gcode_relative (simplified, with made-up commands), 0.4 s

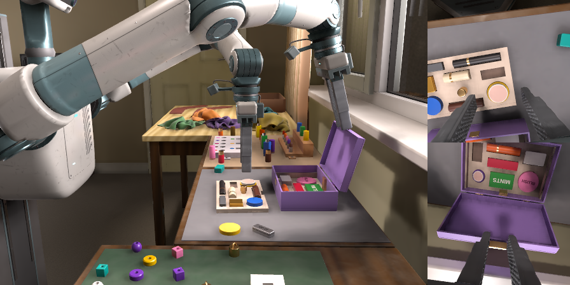R 769 -12 916, 26 -1 -97, 4 100 0, 29. L 540 53 801, 0 0 -100, 3 100 0, 73. Base. Camera 466 -917 1091, -1 97 -23, 100 1 -2

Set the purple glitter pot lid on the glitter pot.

T1 G91 G1 X0.0 Y0.0 Z0.0 A0.0 B0.0 C0.0 S24.0
T2 G91 G1 X82.2 Y41.3 Z-0.5 A0.2 B-0.1 C-1.2 S49.9
